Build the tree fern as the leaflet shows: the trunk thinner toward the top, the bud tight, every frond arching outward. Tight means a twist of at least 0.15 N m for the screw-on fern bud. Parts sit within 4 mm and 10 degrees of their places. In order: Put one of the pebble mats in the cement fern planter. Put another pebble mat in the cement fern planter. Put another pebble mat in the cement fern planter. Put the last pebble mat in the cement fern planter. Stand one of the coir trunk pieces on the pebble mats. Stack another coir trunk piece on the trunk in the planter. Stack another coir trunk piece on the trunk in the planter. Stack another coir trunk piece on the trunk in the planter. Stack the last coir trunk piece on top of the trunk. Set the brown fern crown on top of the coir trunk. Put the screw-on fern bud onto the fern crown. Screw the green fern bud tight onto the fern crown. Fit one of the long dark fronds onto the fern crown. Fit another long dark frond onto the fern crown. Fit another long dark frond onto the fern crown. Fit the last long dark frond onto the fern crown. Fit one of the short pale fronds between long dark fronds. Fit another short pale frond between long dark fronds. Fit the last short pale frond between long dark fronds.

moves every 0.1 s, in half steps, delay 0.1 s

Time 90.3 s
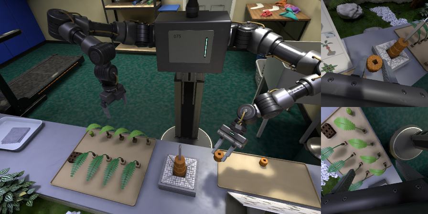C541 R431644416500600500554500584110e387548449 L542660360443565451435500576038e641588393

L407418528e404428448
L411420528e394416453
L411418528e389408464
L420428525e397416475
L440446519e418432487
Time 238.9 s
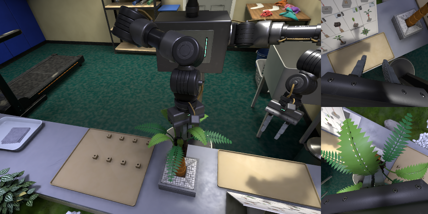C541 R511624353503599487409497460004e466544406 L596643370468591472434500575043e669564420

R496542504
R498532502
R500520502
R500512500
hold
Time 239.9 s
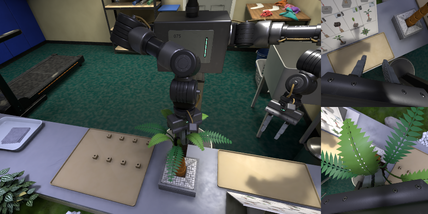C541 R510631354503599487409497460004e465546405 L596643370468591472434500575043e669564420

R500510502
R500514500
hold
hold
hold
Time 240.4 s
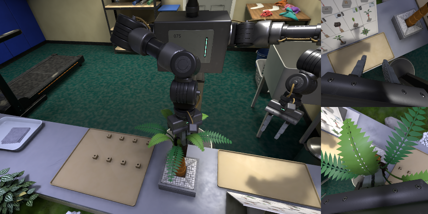C541 R510632354503599487409497460004e465548405 L596643370468591472434500575043e669564420

hold
hold
hold
R498508500500500502500
R498518500
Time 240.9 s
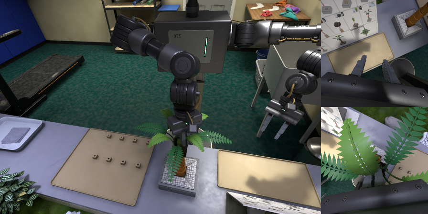C541 R510632354503599487409497460004e465548405 L596643370468591472434500575043e669564420

R498522502
R498520502
hold
hold
R498504500
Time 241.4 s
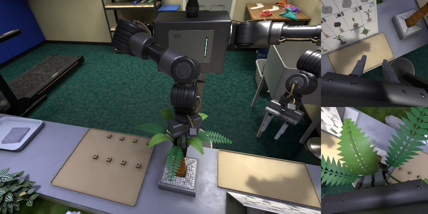C541 R510636354503599487409497460004e465550404 L596643370468591472434500575043e669564420

hold
hold
R498504500500500500510
R498504500500500500507
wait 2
R500490502
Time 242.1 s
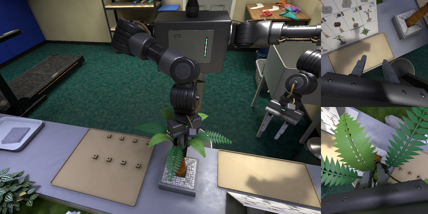C541 R510636354503599487409497460011e465550404 L596643370468591472434500575043e669564420

R498472504
R499448506
R499426506
R500412504e509442525
R498410502
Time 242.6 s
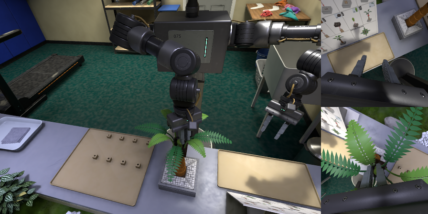C541 R510628355503599487409497460011e465545406 L596643370468591472434500575043e669564420

R500420502
R500438500
R500464500
hold
hold
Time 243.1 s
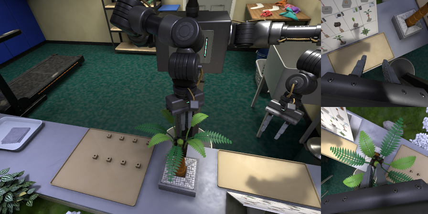C541 R510610355503599487409497460011e467534411 L596643370468591472434500575043e669564420

hold
R478500517502500500540
R453498533502500500540
R423494553502500500540e408470522
R407494567504500502540e397462535
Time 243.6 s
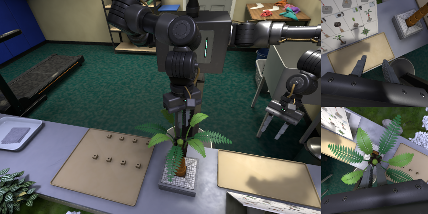C541 R506610358502599488409497460019e462534411 L597643370468590472434500575043e669564420

R397494574506500501500e390466540
R396494576e386478543
R397496574506500499500e388486547
R396496576506500501500
R396496576508500501500
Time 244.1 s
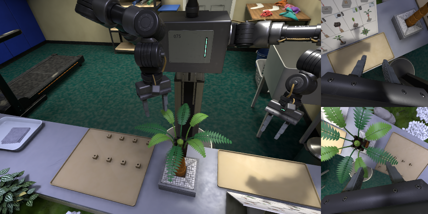C541 R482609374502600490409498459059e435527421 L596643370468591472434500575043e669564420

R396494576
R395494574506500501500e407496569
R397494574506500501500e420484581
R397496574506500501500e427486586
R398496576506500501500e425498587
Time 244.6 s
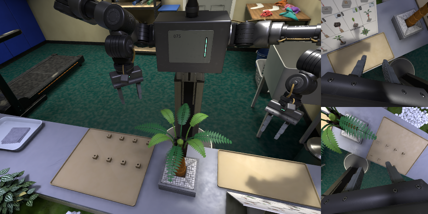C541 R454608394501600495409499459059e407525442 L596643370468591472434500575043e669564420

R397500574506500501500e425514583
R401510569506500501500e430524576
R416540560506500501500e438540555
R437570545e447550532
R463594526
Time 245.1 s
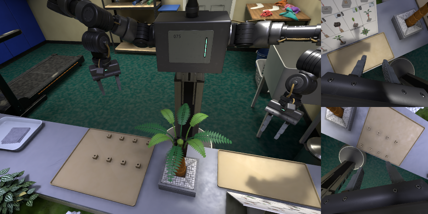C541 R432612411501600499409501459059e390532458 L596642370468591472434500575043e669564421

R483606510
R496608500
R500606500
R500588500500500500500
R500566502
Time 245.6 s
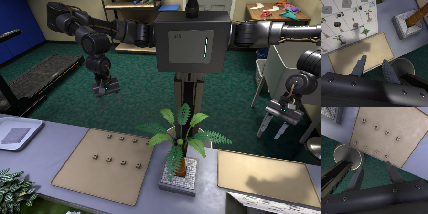C541 R428638413500600500409501459059e386547451 L596643370468591472434500575043e669564420

R500534500
hold
hold
hold
hold
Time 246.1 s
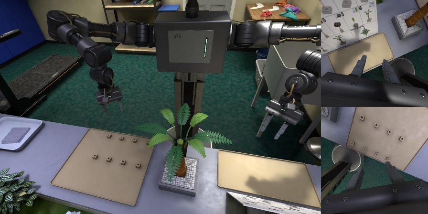C541 R428644413501600500409501459059e386550450 L596643370468591472434500575043e669564420

hold
R500500500
hold
hold
hold
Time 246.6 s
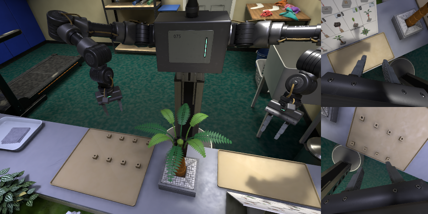C541 R428644413501600500409501459059e386550450 L596643370468591472434500575043e669564420

hold
hold
hold
hold
hold
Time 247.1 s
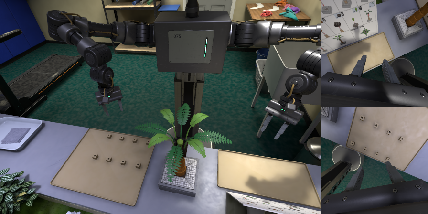C541 R428644413501600500409501459059e386550449 L596643370468591472434500575043e669564420

done
